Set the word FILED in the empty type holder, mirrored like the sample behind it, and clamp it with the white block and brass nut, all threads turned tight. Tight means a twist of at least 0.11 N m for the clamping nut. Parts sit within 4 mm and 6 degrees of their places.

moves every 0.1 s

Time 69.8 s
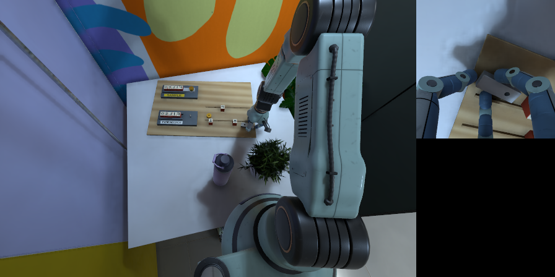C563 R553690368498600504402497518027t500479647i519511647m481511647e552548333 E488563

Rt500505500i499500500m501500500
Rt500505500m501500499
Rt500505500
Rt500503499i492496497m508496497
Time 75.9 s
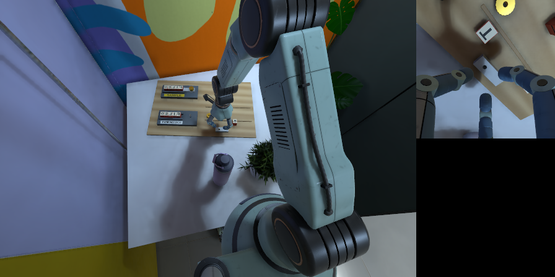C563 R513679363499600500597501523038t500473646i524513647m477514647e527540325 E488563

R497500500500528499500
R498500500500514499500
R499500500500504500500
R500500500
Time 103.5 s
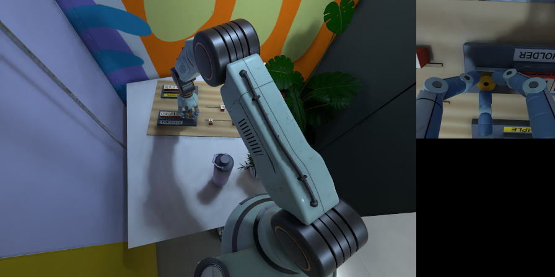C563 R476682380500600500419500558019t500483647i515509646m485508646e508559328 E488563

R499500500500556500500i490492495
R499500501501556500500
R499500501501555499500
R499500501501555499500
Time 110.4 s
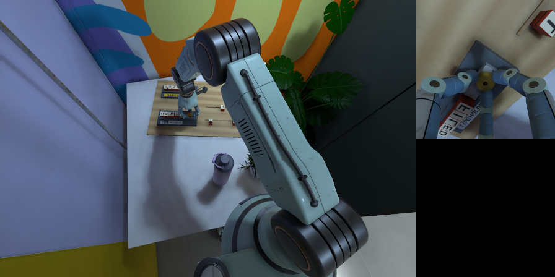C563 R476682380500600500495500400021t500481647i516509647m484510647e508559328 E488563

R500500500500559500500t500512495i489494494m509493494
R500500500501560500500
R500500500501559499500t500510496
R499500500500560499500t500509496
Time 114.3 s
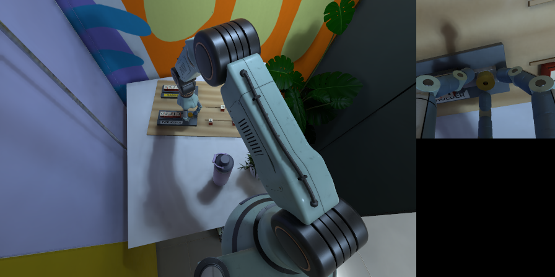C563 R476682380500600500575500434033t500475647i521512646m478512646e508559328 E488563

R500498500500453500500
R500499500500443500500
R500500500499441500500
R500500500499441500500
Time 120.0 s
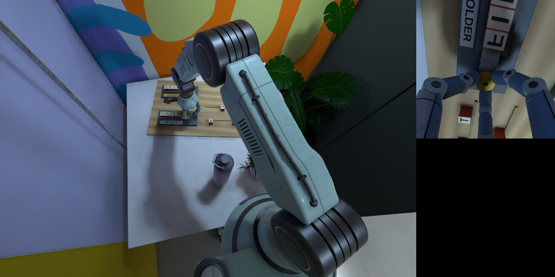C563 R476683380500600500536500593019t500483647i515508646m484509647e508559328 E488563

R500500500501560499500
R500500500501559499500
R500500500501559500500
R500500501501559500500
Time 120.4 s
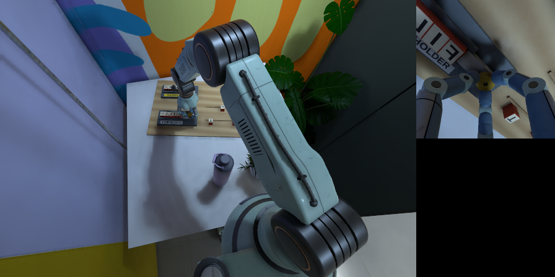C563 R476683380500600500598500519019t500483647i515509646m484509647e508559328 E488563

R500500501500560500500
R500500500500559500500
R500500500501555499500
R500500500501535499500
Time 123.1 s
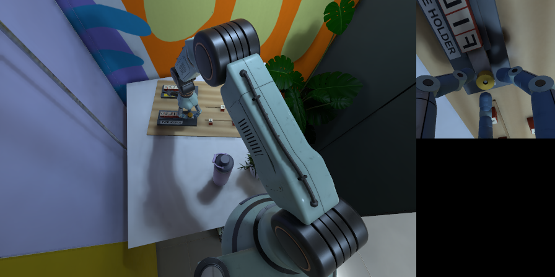C563 R476682380500600500576500565034t500475647i522512647m478513647e508559328 E488563

R501500500500445500500
R500500500499444500500
R500500500499444500500
R500500500499445501500
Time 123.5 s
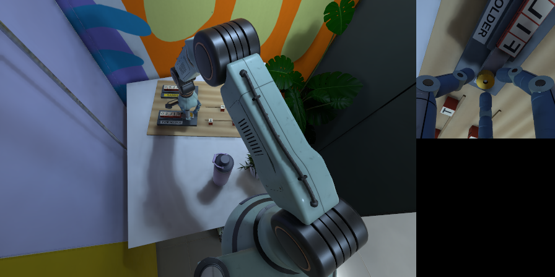C563 R476682380500600500492500600034t500475647i522512647m478513647e508559328 E488563

R500500500499445501500
R500500501500444500500
R500500500500444500500
R500500500499444500500
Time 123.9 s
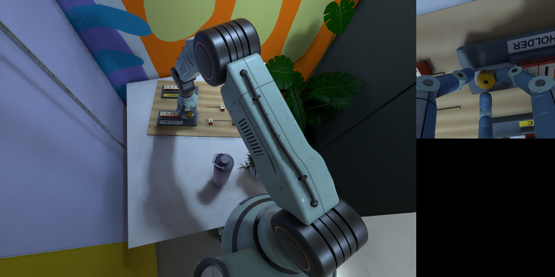C563 R476682380500600500421500561034t500475647i522512647m478513647e508559328 E488563

R500500500499445500500
R500500500500444500500
R500499500500444501500
R500500500499444501500
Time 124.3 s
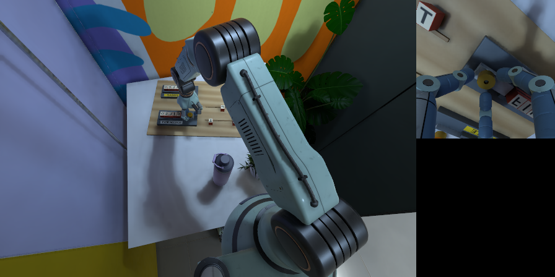C563 R476682380500600500402500482034t500475647i522512647m478513647e508559328 E488563

R500501500499445500500
R500501500500444500500
R500500500500448500500
R500500500500468500500
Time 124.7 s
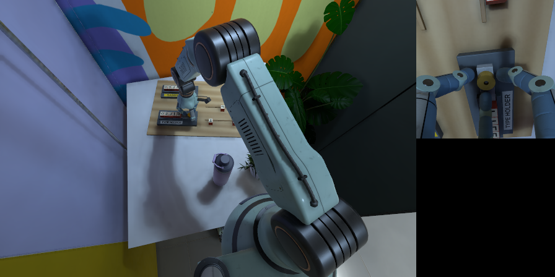C563 R476682380500600500446500416034t500475647i522512647m478513647e508559328 E488563

R500500500500489500500
R500500500500498500500
hold
Rt500505500i496498500m504497500
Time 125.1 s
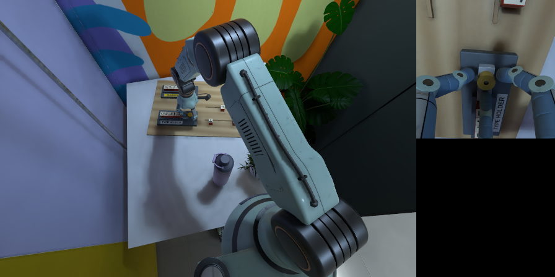C563 R476682380500600500455500411034t500475647i521512647m478513647e508559328 E488563

R500502500
R500503500t500505500i496498500m505497500
Rt500505500i496498500m505498500
Rt500505500i496498500m505498500
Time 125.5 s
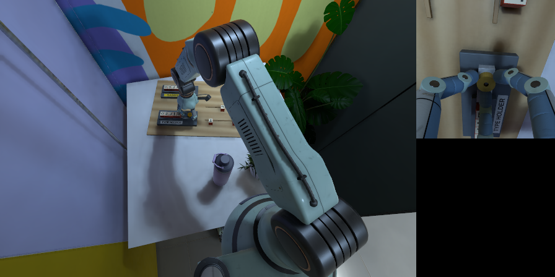C563 R476683380500600500455500411022t500482647i517510647m483510647e508560328 E488563

R500500500t500505500i495497500m501500500
Rt500503499i496498498m504497498
Rt500506496i491495495m510494495
R500501499500504500500t500508496i490494494m512493494
R500500500500523500500i491495495m511494494
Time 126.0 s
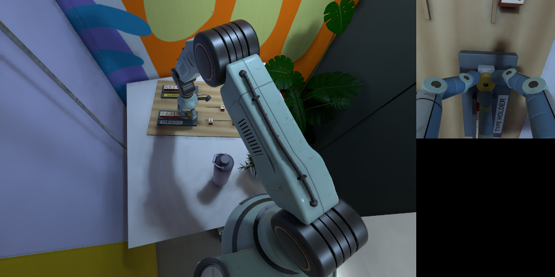C563 R476683380500600500448500414019t500483647i516508646m485509647e508559328 E488563

R500500500501543500500t500507497m510494495
R500500500501552500500t500508496i490496495
R500500500500555500500t500509496i488495494m511492494
R500500500500555500500t500510495i487495493m513492493
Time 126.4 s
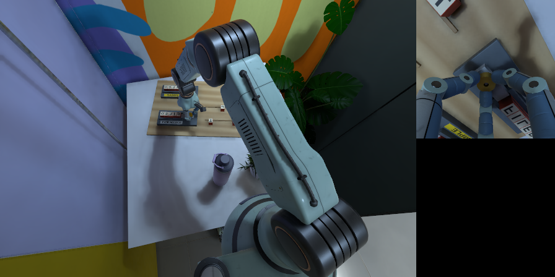C563 R476683380500600500403500475019t500483646i516508646m485509646e508559328 E488563

R500500500500555500500i486494493m513491492
R499500500500555500500
R500499500500555500500i486495493
R500499500501556499500m513492493
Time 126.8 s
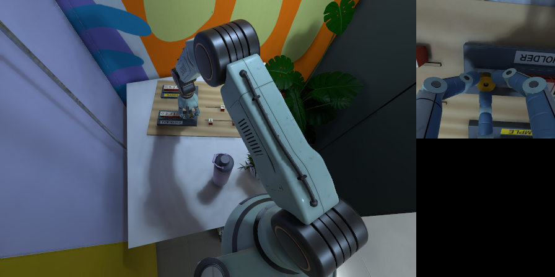C563 R476683379500600500416500555018t500483646i516508646m485509646e508559328 E488563

R500500501501556499500
R500499501500555500500
R500499501500555500500
R500500501501555500500
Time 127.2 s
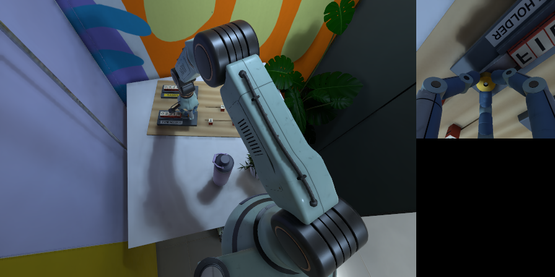C563 R476683379500600500484500599018t500483646i516508646m485509646e508560328 E488563

R500499501501555500500
R500499501501554500500
R501499501500553500500
R501499500500547500500i486497494m513491493
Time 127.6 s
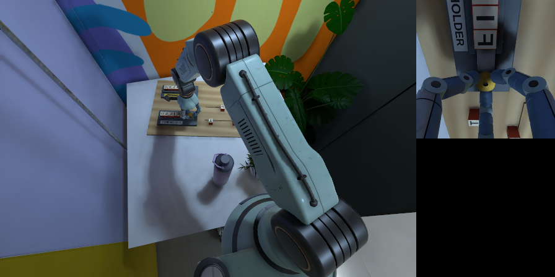C563 R476683380500600500560500580018t500483646i516506646m486509646e508560328 E488563

R500499500501539500500
R500499500501536500500
R501499500500535500500i484500494m511488493
R501499500500535500500
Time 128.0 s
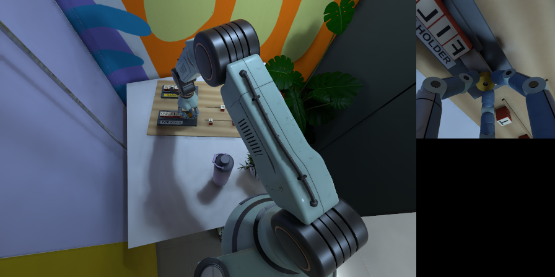C563 R476683379500600500592500538018t500482646i514509646m488511646e508559328 E488563

R500500500500535499500m508485493
R500500500500535499500t500511495i487495494
R500499501501532500500
R500499501501521500500i487495494m506484493
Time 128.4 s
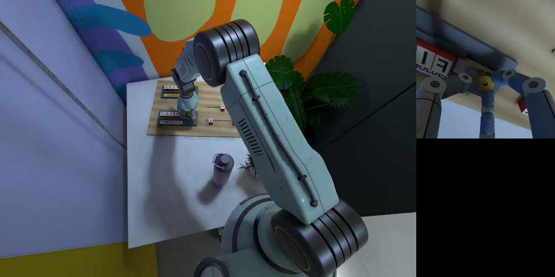C563 R476683380500600501600500491019t500482646i515508646m485509646e508559328 E488563

R500500500500508500500
Ri487498494m511488492
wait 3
Rt500506498i493499498m506495497
Rt500501500i499500500m500500501
R500499500t500498500i502501500m498501500
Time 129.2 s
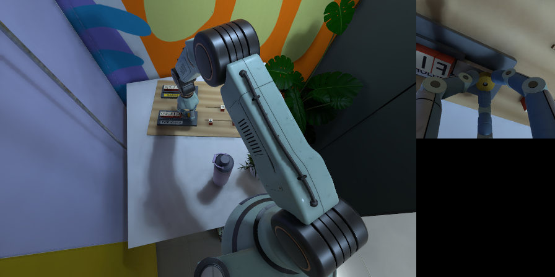C563 R476683380500600500599500489021t500481647i516508647m483508647e508559328 E488563

Rt500496500i503502500m496502500
Rt500490499i509506499m491505499
R500500500t500488500i510507500m490507500
Rt500492500m493505500
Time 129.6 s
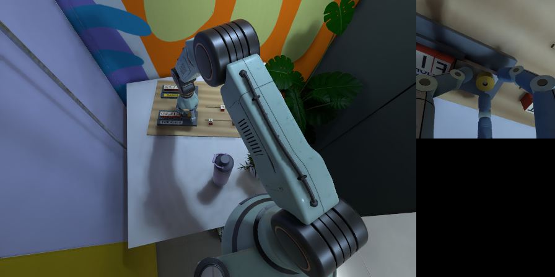C563 R476683380500600500599500488041t500470647i524514646m475513646e508559328 E488563

Rm497503500
hold
Rm500501500
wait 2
R500495500
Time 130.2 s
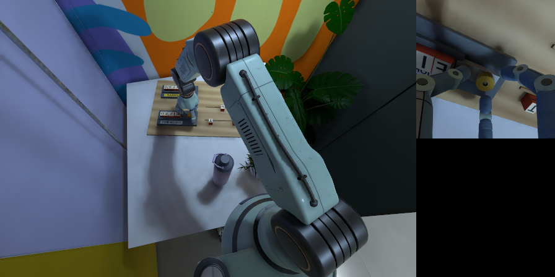C563 R476683380500600500599500488046t500469647i527516646m473515646e508559328 E488563

R500487500501500500500
R500476500502500501500
R501467499503499502500
R502460497505495503500
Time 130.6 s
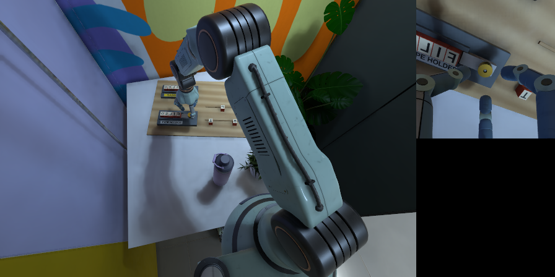C563 R476671379498600504599503490046t500469647i527516646m473515646e510551325 E488563

R503456494508490504500
R504455491511486504500
R505456490513483504500
R505458490514483504500
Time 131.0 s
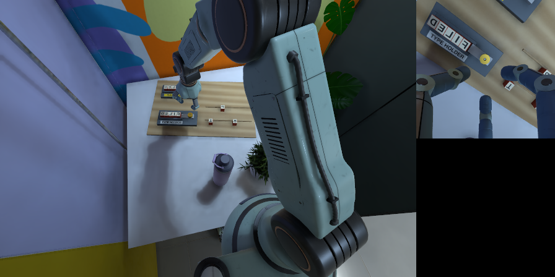C563 R478652376488597521599509513046t500469647i527516646m473515646e516532313 E488563

R505460490514484503500
R505467492512486502500
R503477495508490501500
R502487497505495501500
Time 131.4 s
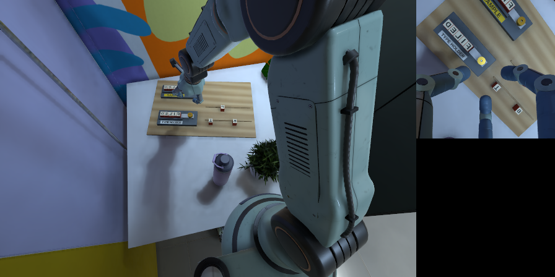C563 R480639373481592533594508532046t500469647i527516646m473515646e523520302 E488563

R500495499
hold
hold
R500500500
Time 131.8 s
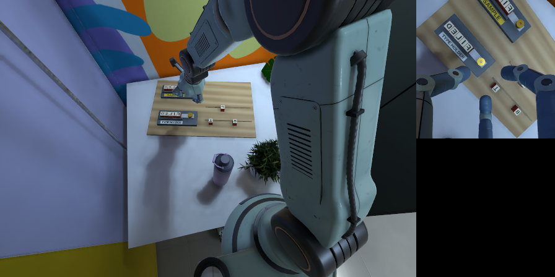C563 R480638373480592534594508533046t500469647i527516646m473515646e524519301 E488563

hold
hold
hold
hold
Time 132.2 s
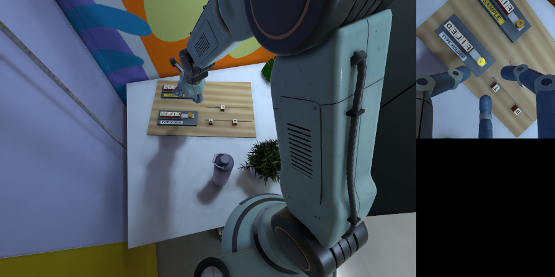C563 R480638373480592534594508532046t500469647i527516646m473515646e524519301 E488563

hold
hold
hold
hold
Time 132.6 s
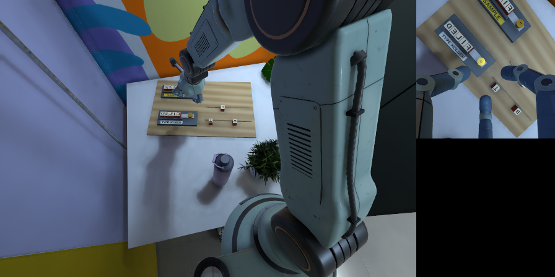C563 R480638373480592534594508532046t500469647i527516646m473515646e524519301 E488563

done
